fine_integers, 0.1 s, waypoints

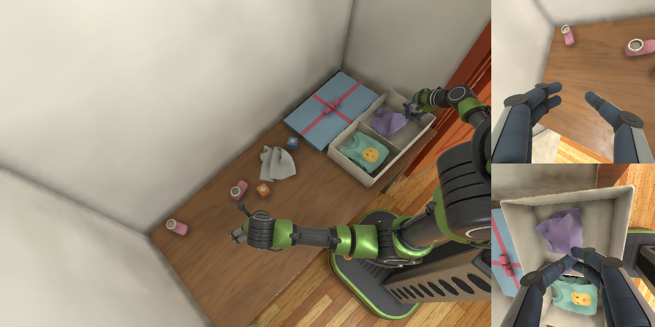R 359 -330 146, 22 1 -98, -97 -5 -22, 0, tips 0 -5 144, 12 5 146, -12 4 146. L 446 501 252, 41 43 -80, 14 -90 -41, 34, tips 0 26 146, 12 -25 147, -12 -25 147. Base. Camera 155 529 1257, 42 -18 -89, -65 -75 -15
35922,-32977,14619,-21528,20537,-2343,0,0,-536,14434,1151,470,14591,-1152,356,14554,44596,50058,25195,-26222,-624,-6116,3416,0,2642,14552,1152,-2490,14664,-1151,-2479,14664,0,0,0

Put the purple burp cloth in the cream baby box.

34520,-32997,12751,-21627,20649,-2120,0,0,1601,13168,1151,-1111,13815,-1151,-1213,13727,44591,50135,25157,-26228,-627,-6116,3405,0,2618,14547,1152,-2479,14657,-1151,-2570,14686,6,-1,1
